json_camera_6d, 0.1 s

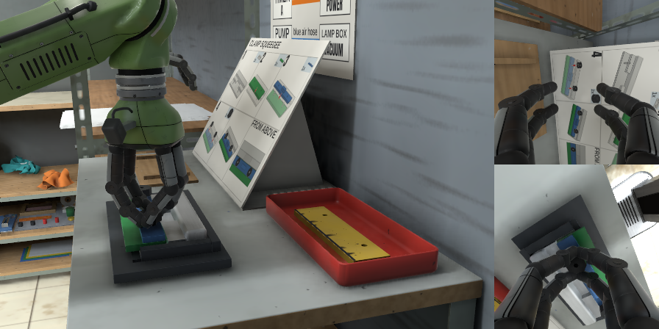R -126 62 680, 2 97 25, -98 -4 20, 0, tips 20 -4 146, 18 5 146, -18 4 145, -18 -5 145. L -147 -146 1107, 62 60 51, 70 -71 -3, 55, tips 18 35 146, 18 -35 147, -18 -35 146, -18 35 147. Base. Camera 1155, -2 -97 -25
{"right": {"position": [-0.126, 0.062, 0.680], "rotation": [-0.206, 0.252, -0.946, -0.979, -0.037, 0.203], "gripper": 0.000, "thumb": [0.020, -0.004, 0.146], "index": [0.018, 0.005, 0.146], "middle": [-0.018, 0.004, 0.145], "ring": [-0.018, -0.005, 0.145]}, "left": {"position": [-0.147, -0.146, 1.107], "rotation": [-0.345, -0.372, 0.862, 0.702, -0.712, -0.026], "gripper": 0.055, "thumb": [0.018, 0.035, 0.146], "index": [0.018, -0.035, 0.147], "middle": [-0.018, -0.035, 0.146], "ring": [-0.018, 0.035, 0.147]}, "base": [0.000, 0.000, 0.000]}

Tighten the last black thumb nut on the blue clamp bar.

{"right": {"position": [-0.126, 0.062, 0.679], "rotation": [-0.621, 0.202, -0.758, -0.784, -0.139, 0.605], "gripper": 0.000, "thumb": [0.019, 0.012, 0.137], "index": [0.018, -0.018, 0.133], "middle": [-0.018, -0.018, 0.133], "ring": [-0.018, 0.018, 0.132]}, "left": {"position": [-0.147, -0.146, 1.107], "rotation": [-0.345, -0.372, 0.862, 0.702, -0.712, -0.027], "gripper": 0.055, "thumb": [0.018, 0.035, 0.146], "index": [0.018, -0.035, 0.147], "middle": [-0.018, -0.035, 0.147], "ring": [-0.018, 0.035, 0.147]}, "base": [0.000, 0.000, 0.000]}
